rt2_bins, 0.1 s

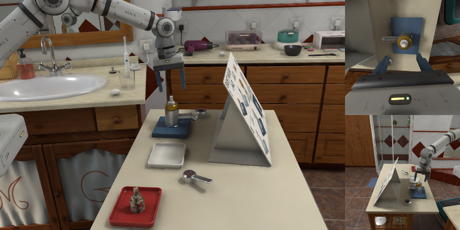R 729 166 163, 10 -3 -99, -97 20 -11, 76. Camera 588 -966 533, 11 91 -39, 99 -14 -4

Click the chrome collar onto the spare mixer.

0 132 137 122 119 121 159 77
